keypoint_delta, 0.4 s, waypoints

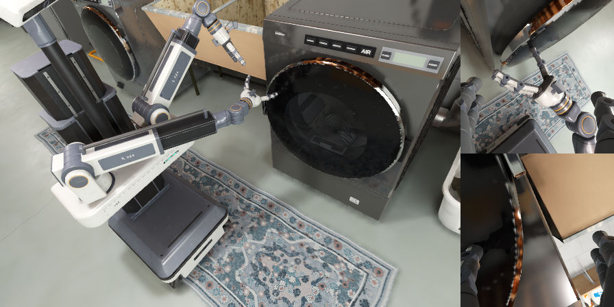R 22 756 1104, 49 12 87, -79 -36 49, 126, tips 0 -76 145, 12 74 146, -12 74 146. L -60 597 1091, 49 85 -20, 20 -34 -92, 126, tips 0 75 146, 12 -74 147, -12 -74 147. Camera 1504, -12 73 68, 99 16 0

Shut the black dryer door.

R516500516498499504495499499t500500501i500499500m500500500 L502500500498502500496500500t500500500i500500500m500501500
